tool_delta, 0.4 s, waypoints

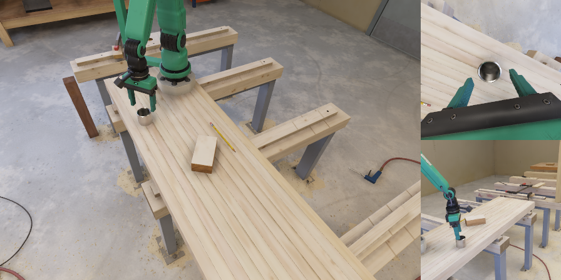R -229 627 726, -3 100 -8, -93 0 37, 76. Camera 1333, 3 75 66, 100 -4 0

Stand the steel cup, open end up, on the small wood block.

R502499556
